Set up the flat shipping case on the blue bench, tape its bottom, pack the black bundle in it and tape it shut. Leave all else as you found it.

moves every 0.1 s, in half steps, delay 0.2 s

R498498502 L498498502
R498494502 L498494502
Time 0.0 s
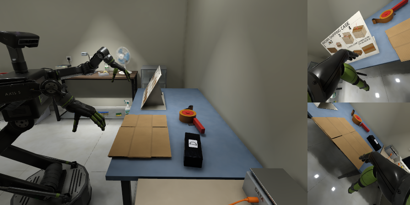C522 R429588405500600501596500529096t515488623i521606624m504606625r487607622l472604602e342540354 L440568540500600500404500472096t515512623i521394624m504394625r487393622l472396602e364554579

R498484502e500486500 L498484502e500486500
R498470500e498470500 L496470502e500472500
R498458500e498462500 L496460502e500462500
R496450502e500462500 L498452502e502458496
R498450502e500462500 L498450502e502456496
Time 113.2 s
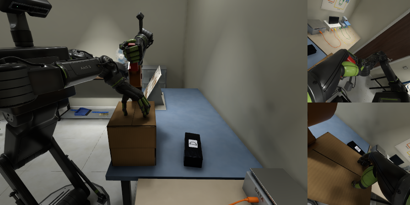C522 R480569405501600500600499502064t512507624i521587626m504586625r487588622l473590609e421519334 L467509412421526445439476576000t536437603i520464573m505466573r492470570l479472569e463544506

R494496501 L499510459494502501500
R490468500500500498500 L500508480494500501500
R482454502497498486500 L498506492i500492479r498489476
R470466505496494472500t501499500i500501500 L494506493
R461486507495490466500 L496506491
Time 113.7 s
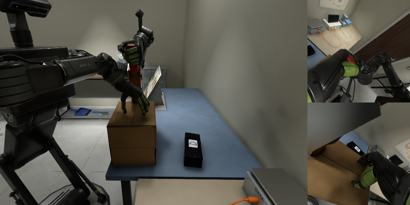C522 R479564405505600499600495502065t514507625i521587626m504587625r487588622l473590609e420517333 L468510404421528446439473575000t536437603i520464573m506466573r491470570l479472569e466542500

R460492505496490464500 L497506488
R460494503496490462500 L497506488493500504500
R462494502494490464500e493508487 L497508488
R461496507494490464500e497504495 L498506490492502502500
R461496507496490464500 L498506490e496516501
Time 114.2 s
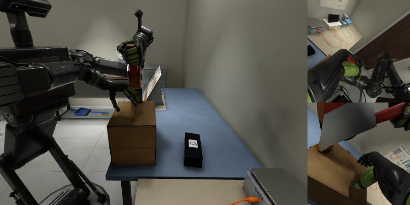C522 R470561407538593497592463513066t515506625i521587626m504587625r487588622l473590609e417518328 L468510402421529446439472574000t536437603i520464573m505466573r491470570l479472569e467542498

R462494504496490464500 L498506490r498489476
R462494504494490464500 L498506490493500504500
R462498504494490462500 L497508488
R464496504496490462500 L497506488
R470516503498492472500 L497506484493500504500
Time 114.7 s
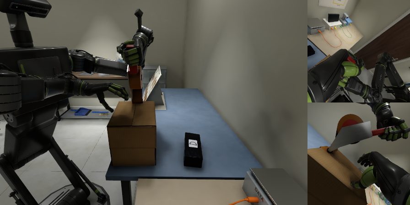C522 R461560409567574499572435523066t515506625i521587626m504587625r487588622l473590609e417522328 L468511401421530447439471574000t536437603i520464573m505466573r491470570l479472569e468541497

R482546502499496486500e493572497 L497510478495500503500
R494566499e482596492 L498510474495500503500
R499570496e480580494 L499510476495500503500
R500564498e483560498 L498508482
R498552500e481554496
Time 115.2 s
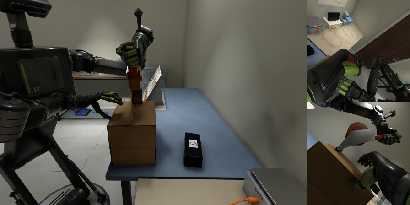C522 R457572409577564501562426526066t515506625i521587626m504587625r487588622l473590609e415540327 L468512396421531448439469573000t536437603i520464573m505466573r491470570l479472569e469540493

R498534500498500500500e481544496 L497504497
R498516498e489520496
Ri501495500
Ri501493500
Ri501492500
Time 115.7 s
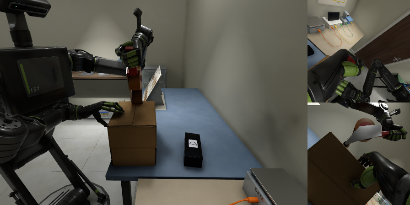C522 R457578409578563501561425526070t515506625i520593625m504590625r487588622l473590609e412549327 L468512395421532448439469573000t536437603i520464573m505466573r491470570l479472569e469540492

Ri501491501m501496501 L499506486493500504500
Ri501490501 L500508463495498503500
R500510498i501489501m501495501 L500508447495498503500
Ri501488501m501495500 L501510440495498503500
L501510438497498503500
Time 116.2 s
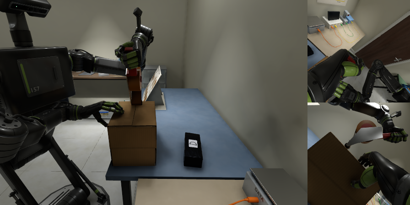C522 R457578409578563501560425526070t515506625i521592625m504589626r487588622l473590609e412549327 L468513389421533448439466572000t536437603i520464573m505466573r491470570l479472569e471539487

R500512500i501487501 L502512436497498503500
Ri501486500m500494500 L502512434496498501500
Ri501486500 L502514434498500500500
Ri501485500 L502514434497500503500
Ri501485500m501494500 L502512434497498503500
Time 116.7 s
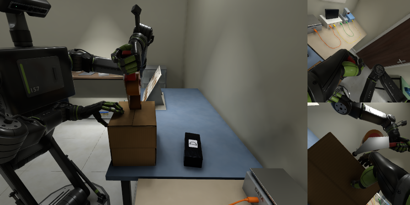C522 R457578409578562501560424526069t515506625i521591625m504589626r487588622l473590609e412549327 L469516372422536449438463569000t536437603i520464573m505466573r491470570l479472569e473536473

Ri501484500 L500512434496498501500
Rm501494499 L500512434496500501500
Ri501483500m500494499 L502514434497500503500
L502514434497500503500r497489476
Ri501483500 L502514434498500502500
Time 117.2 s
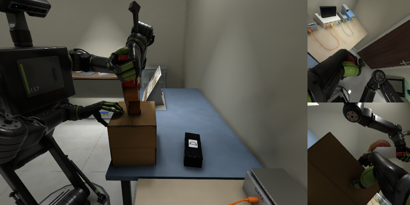C522 R457578409578562501560424526068t515506625i521590625m504588625r487588622l473590609e412549327 L469519355421538451438458567000t536437603i520464573m505466573r491470570l479472569e473532457

R498514498i501482500 L502516434498498502500
L502516436498498500500
Ri500482500 L502516436498500502500i501492479r498488476
L500514436500500502500
Ri500481499m500495500 L500512436500498502500e475480444
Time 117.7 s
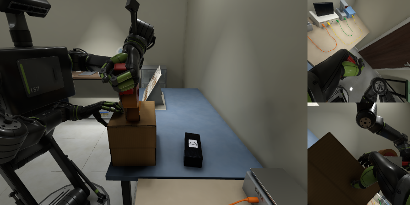C522 R457578409578562502560424526067t515506625i521589625m504587625r487588622l473590609e412549327 L470522338421541454439453564000t536437603i520464573m505466573r491470570l479472569e469526440

Re500500500 L502508444500498502500e475474452
Re500500502 L501504461500500502500e480476464
Ri500481499 L500508480500500502500e486488483
Ri500481499 L499514496504498499500e497494495
Ri500480499 L499514513r499488476e508500510
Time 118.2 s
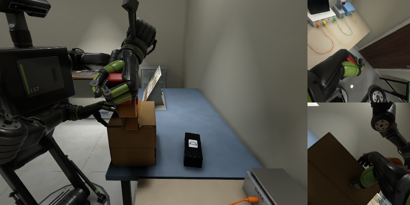C522 R457578409578562502560424526067t515506625i521588625m504587625r487588622l473590609e412549327 L470525325421542455439450562000t536438604i520464573m505466573r491470570l479472569e463519428

Rm500496500 L498510529506500499500e515502529
L498506529t499489493e512500528
L500504520l499488475
Rm500497500 L501500514512498499500
Ri500479499 Lt498489493i500492479
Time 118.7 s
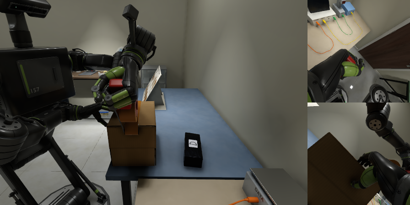C522 R457578409578562502560424526066t515506625i521588625m504587625r487588622l473590609e412549327 L470528328421541455439452563000t536438604i520464572m506466573r491470570l479472569e466522434

hold
hold
L502502508
Ri499479499m499497500 L502512508
L500524508
Ri499478499m499498501 L500530508r498489476
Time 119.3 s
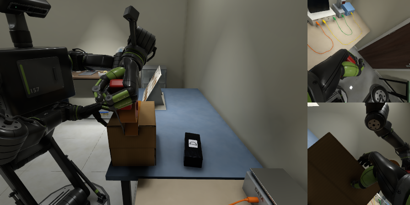C522 R457578409578562502560424526066t515506625i521588625m504587625r487588622l473590609e412549327 L470529328421541455439452563000t536438604i520464572m506466573r491470570l479472569e466523434

L502534510
Ri500478499 L502536510
Rm500498500 L502536508l498488475
L502526508m498494478
hold
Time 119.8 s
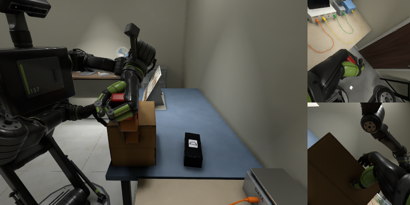C522 R457578409578562502559424526066t515506625i521588625m503587626r487588622l473590609e412549327 L470538328421541455439452563000t536438604i520464572m505466573r491470570l479472569e467529436

Ri500477499 L500502508
Rm501499499 L500500508
Lm499494478
Ri500477498 L500494516510498500500
L500482529502498500500t498489494
L500474537496498499500l499488475
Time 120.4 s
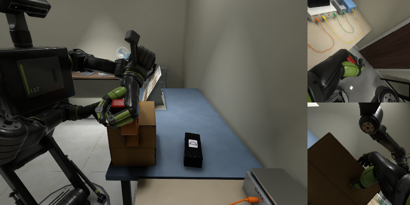C522 R457578409578562502559424526066t515506625i521588626m504587625r487588622l473590609e412549327 L470540328421541455439452563000t536438604i520464572m505466573r491470570l479472569e467530437

Rm500499500 L499474539494498499500
Ri500477498m500501500 L499474539494498499500
L501476539492498500500e511506541
L503482522494498501500e505502521
L504492489502498502500t498488493e495492485
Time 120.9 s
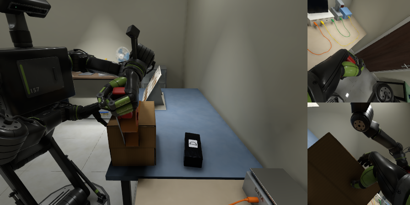C522 R457578409578562502559424526066t515506625i521588626m504587625r487588622l473590609e412549327 L469532335421534449439464570000t536439604i520464572m505466573r491470570l479472569e471535448

L504494462504498501500m500494478e488482458
L501490449502500500500e483480451
L499492457502500498500t498488492e485482458
Le492490481
L500494498504498499500
